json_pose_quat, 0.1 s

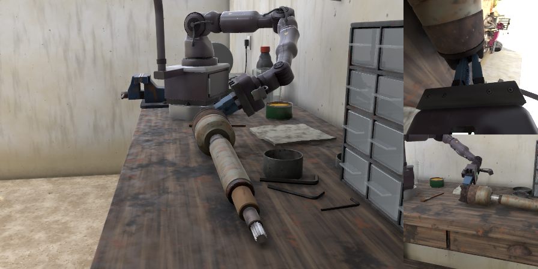R 229 -349 973, -76 -44 -48, -37 -32 87, 9. Camera 626 -1290 1169, -42 87 -25, 90 43 -2
{"arm": {"position": [0.229, -0.349, 0.973], "rotation": [0.428, 0.764, -0.397, -0.275], "gripper": 0.009}}

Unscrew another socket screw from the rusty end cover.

{"arm": {"position": [0.228, -0.348, 0.973], "gripper": 0.019}}
